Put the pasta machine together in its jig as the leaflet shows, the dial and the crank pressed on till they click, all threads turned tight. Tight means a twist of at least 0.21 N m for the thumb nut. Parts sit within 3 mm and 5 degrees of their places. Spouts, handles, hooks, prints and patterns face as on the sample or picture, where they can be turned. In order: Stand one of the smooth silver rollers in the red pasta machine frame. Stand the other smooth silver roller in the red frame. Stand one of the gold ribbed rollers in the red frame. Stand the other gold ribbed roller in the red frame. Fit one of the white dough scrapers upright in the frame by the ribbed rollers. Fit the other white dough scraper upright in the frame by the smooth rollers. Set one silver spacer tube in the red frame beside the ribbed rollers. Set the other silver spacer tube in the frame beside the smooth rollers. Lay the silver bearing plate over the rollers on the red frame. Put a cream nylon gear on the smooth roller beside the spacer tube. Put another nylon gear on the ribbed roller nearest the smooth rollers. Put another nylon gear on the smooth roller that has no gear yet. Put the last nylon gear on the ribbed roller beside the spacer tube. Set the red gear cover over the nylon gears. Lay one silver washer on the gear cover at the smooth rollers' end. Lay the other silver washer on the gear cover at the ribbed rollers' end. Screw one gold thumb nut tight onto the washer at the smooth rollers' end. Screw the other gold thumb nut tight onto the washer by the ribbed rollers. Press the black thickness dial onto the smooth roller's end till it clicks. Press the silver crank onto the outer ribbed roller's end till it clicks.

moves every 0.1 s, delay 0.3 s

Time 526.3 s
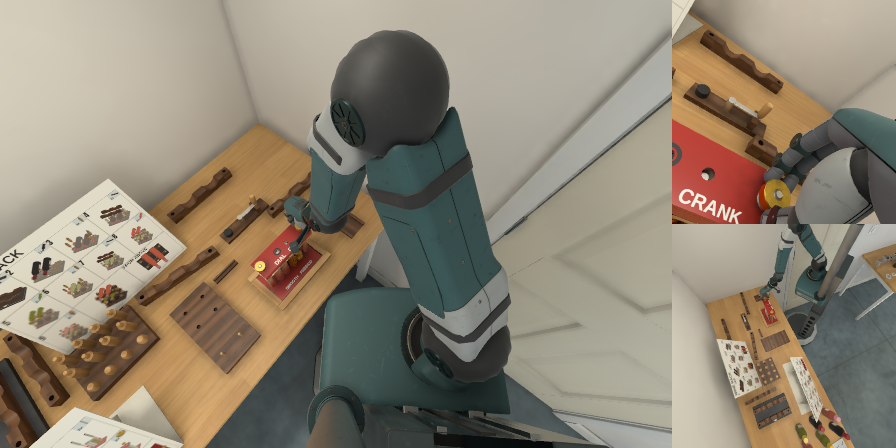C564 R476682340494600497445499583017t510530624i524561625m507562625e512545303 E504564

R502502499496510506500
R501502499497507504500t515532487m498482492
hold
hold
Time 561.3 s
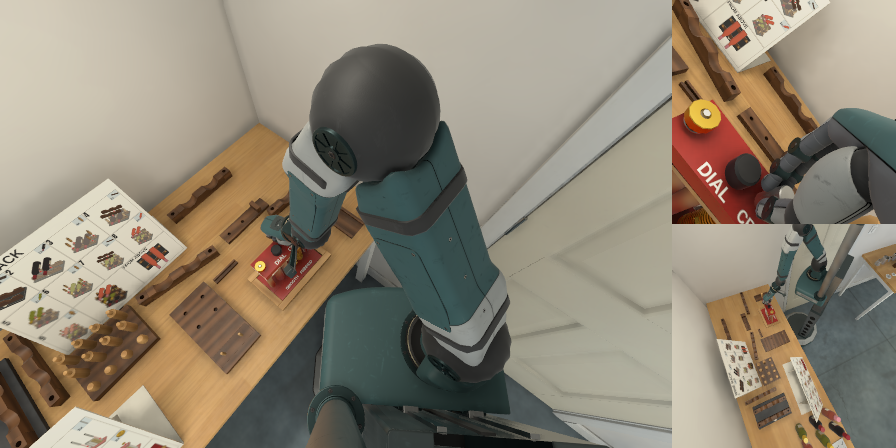C564 R467680328507599511415500553007t517534624i524554625m506559625e508542294 E504564

R501500502498504501500t498519493i499496499m501485492
R501500501497505502500m500484492
R500500501497506503500t497522491i499496498m499482490
R501500501497506503500i499496498
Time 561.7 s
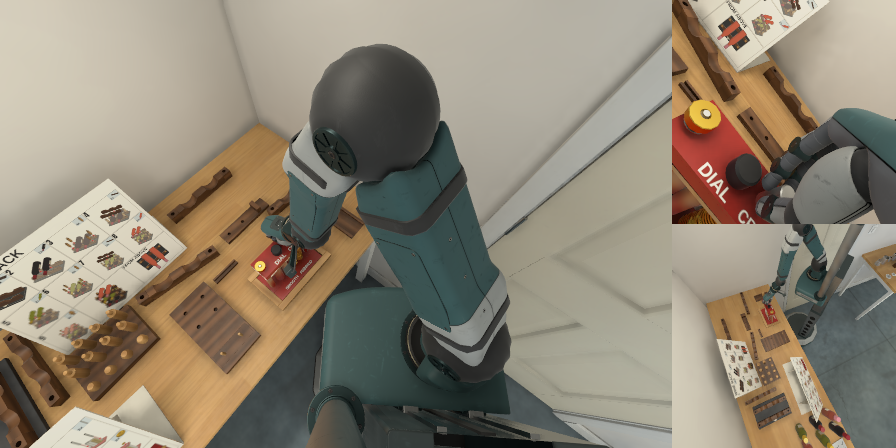C564 R467680328507599509416500555007t518535624i524554625m506559625e508542295 E504564

R501500501497506502500
R501500502497505502500m501483491
R501500502497506502500
R501500501497506503500
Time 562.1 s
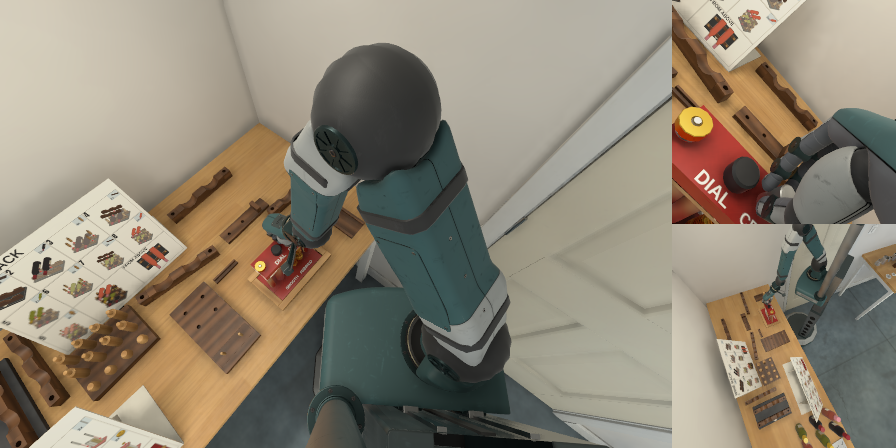C564 R467680328504600505421500561006t518535624i524554624m504558625e508542295 E504564

R500500500497506503500
R501501500497505502500
R501500501497504502500t495517494i500501501m495485493
R500500500498503501500m495484492
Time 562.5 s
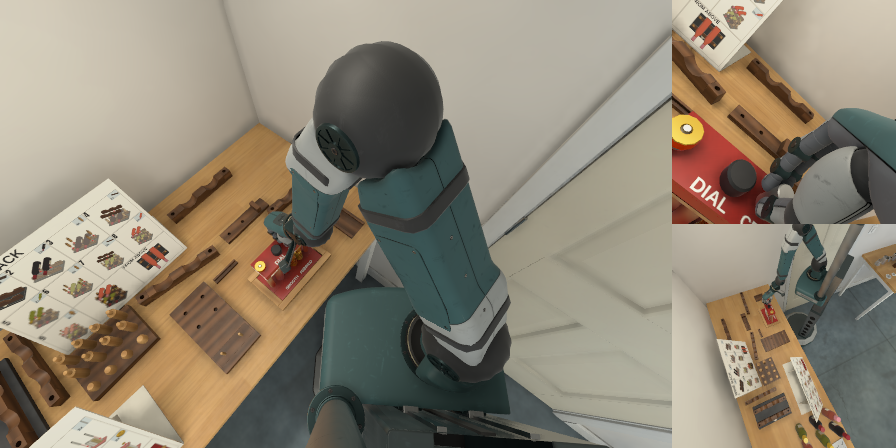C564 R467679329500600500426500568007t517534624i524553624m510559625e509542295 E504564

Rt497520492i500499499m497482491
R501501501t498522491i499496498
Rt500523491i498492497m500483492
Rm497483491
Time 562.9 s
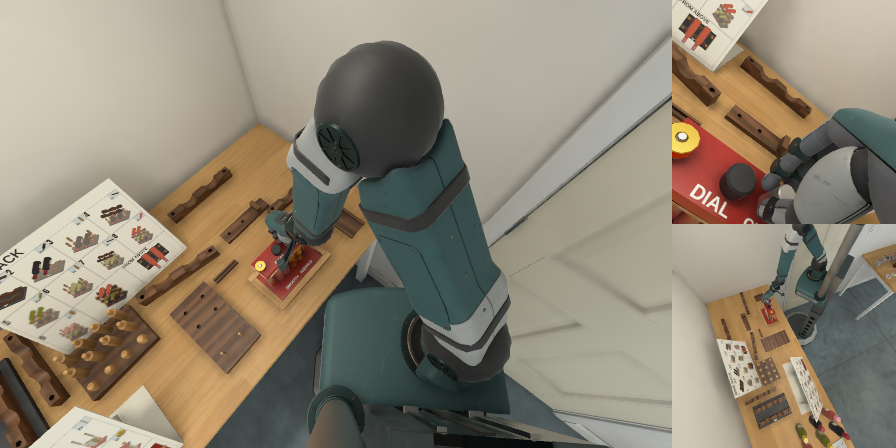C564 R467679329498600498429501571007t516534624i524554625m506559625e509542295 E504564

R500500500500501501500
R500500500499502501500
R501500501499502501500
R501500501499502501500t498522491m503485493
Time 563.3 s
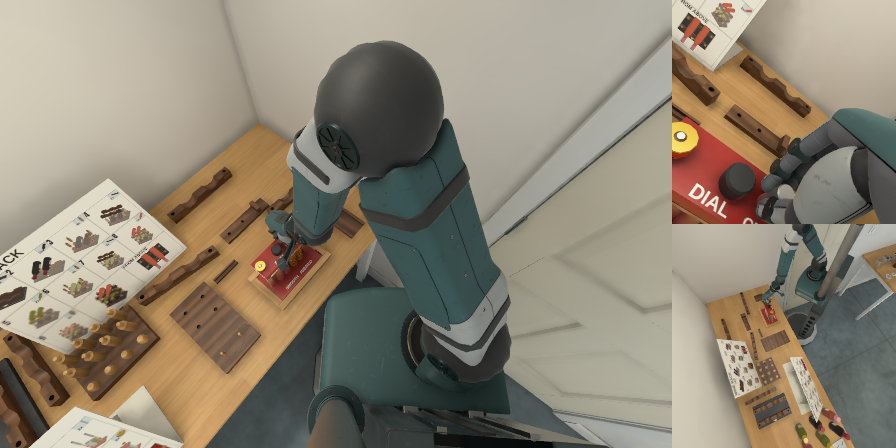C564 R467679329498600498430500571006t516534624i523552624m503558624e509542296 E504564

R501500501499502501500
hold
hold
Rt496522491i499495498m501483492
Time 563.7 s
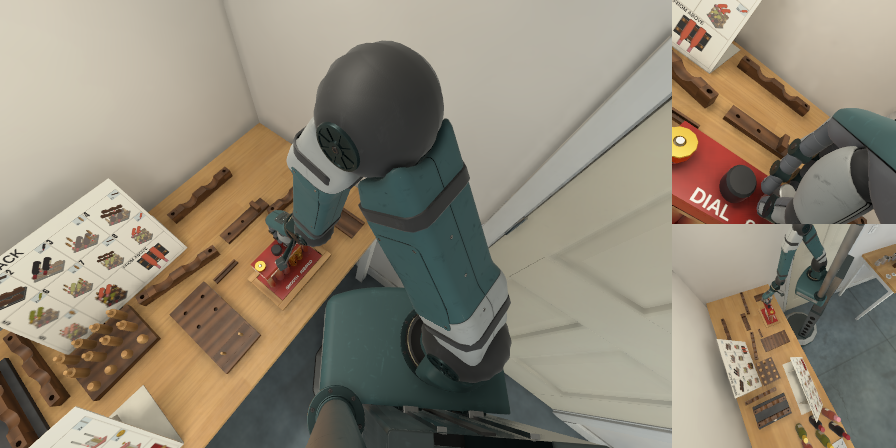C564 R467679329497600496432500573004t517536624i523551624m504558625e509542295 E504564

hold
R500501500501498499500
R500501500502497499500
R500501500502496499500
R500501500502496498500
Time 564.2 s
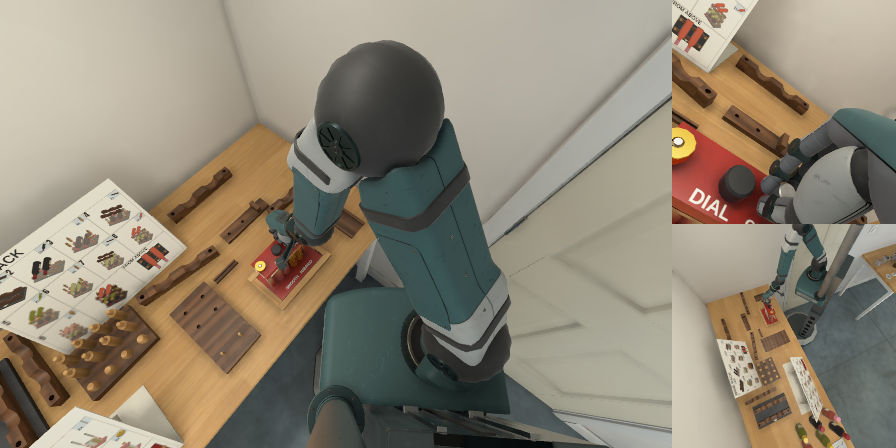C564 R467679329497600496432501573004t517536624i524551624m503559625e509542296 E504564

R500501500502496498500t495521491i498496498m502483491
R500501500502496498500
R500501499502496498500
R500501499502495498500m497483491
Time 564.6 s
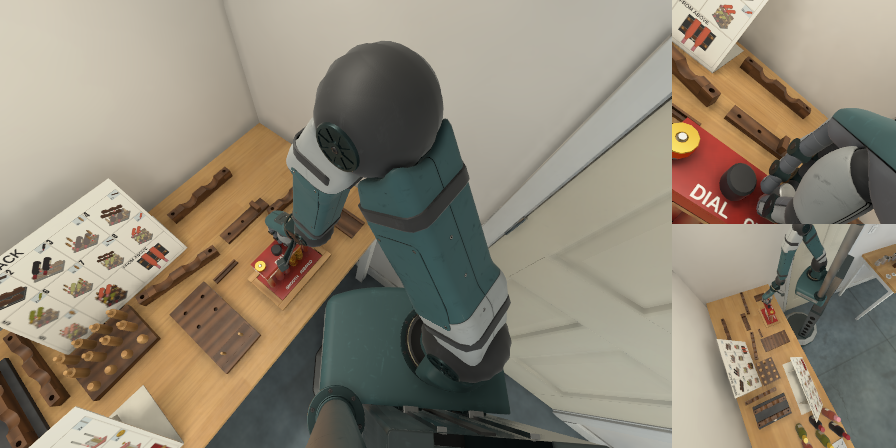C564 R467679329499600499428500570004t517536624i524551624m504558625e509542295 E504564

R500501500502496498500
R500501500502496498500i499497499m496481490
R500501500502496498500
R501501500502496498500
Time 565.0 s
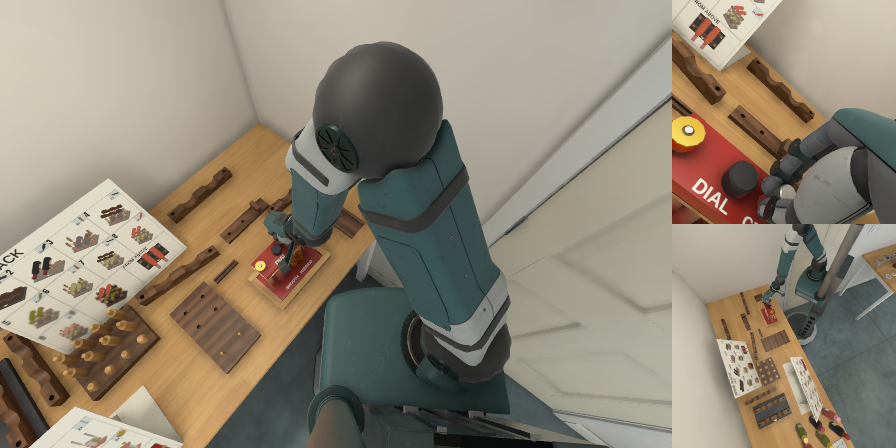C564 R467680328502600502424500565006t515535624i523551624m508560626e509542295 E504564

hold
hold
R501500501500500500500
Rt498523491i499499499
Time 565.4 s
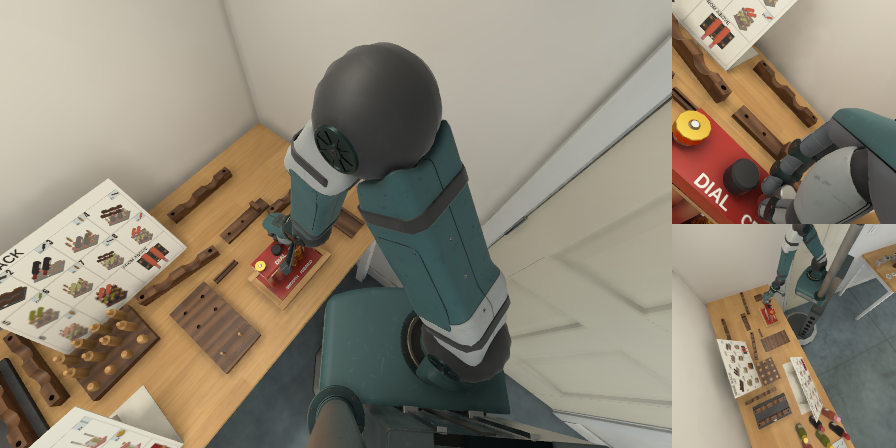C564 R467680328504600504421500561006t515535624i523551624m510560625e508542295 E504564

R501501501500501501500
R501501501499502501500
hold
R501500501499501500500
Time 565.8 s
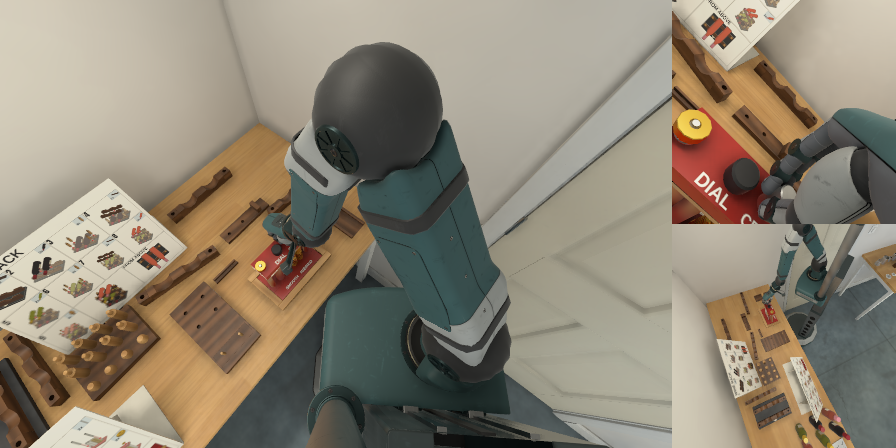C564 R467680328503600504421500562006t515535624i523551623m510560625e508542295 E504564

hold
R501501502499501500500
R501501502499501501500t499523490m495480489
R501501502499502501500
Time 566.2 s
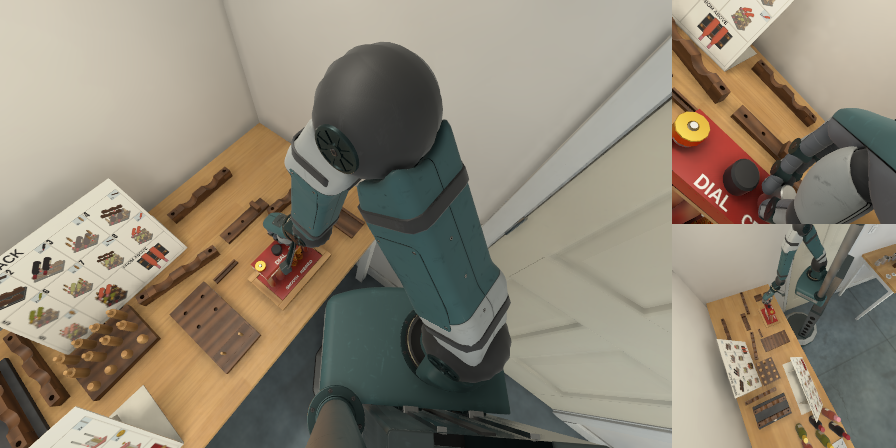C564 R467679328503600503423500563006t515534624i523551623m510560625e509542295 E504564

hold
hold
R502500502500501500500
R502500503499502501500t500523491i500499500
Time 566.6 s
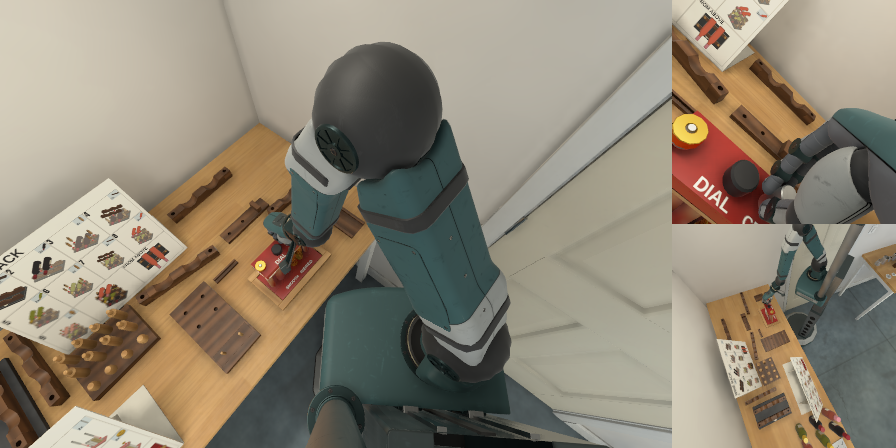C564 R467680329502600502424500565006t515535623i523551623m507560625e509542295 E504564

hold
R502501503
R502501503500501500500
R502501502
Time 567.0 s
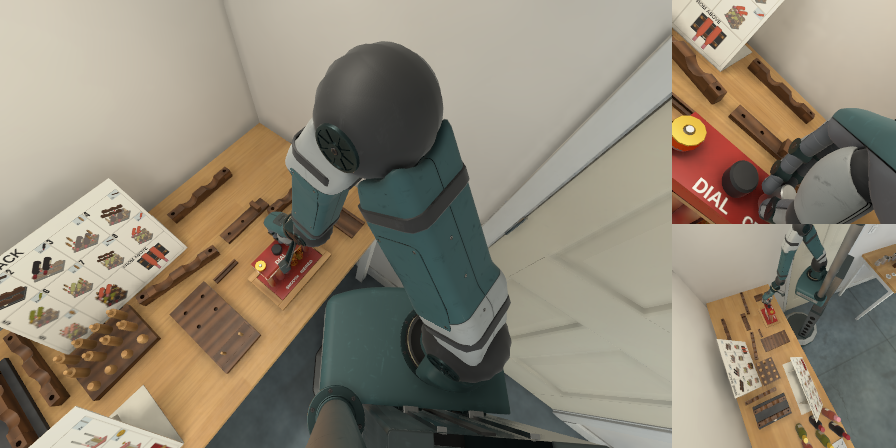C564 R467679329501600501425500566006t515535623i523551624m507560625e509542295 E504564

hold
hold
R501501502499501500500
R502501502499502501500
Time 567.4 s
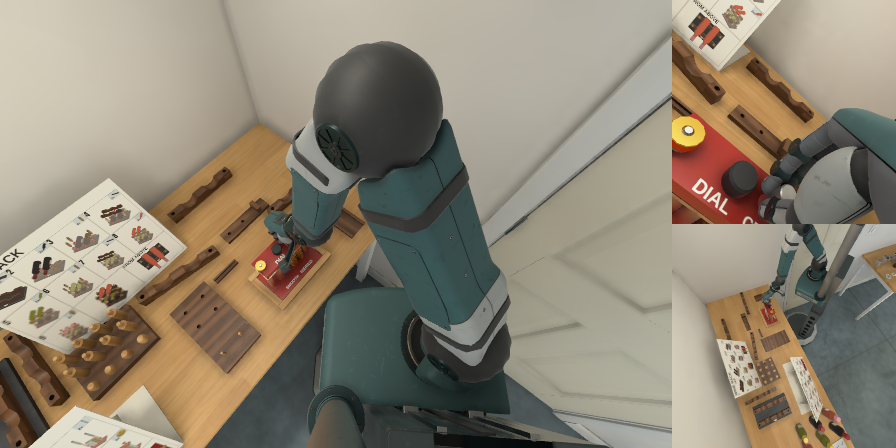C564 R467680329501600501426500567006t515535624i523551624m507560625e509542296 E504564

R502500502499503501500
R502500502499503501500
R502501503499503501500
R502501502499503501500
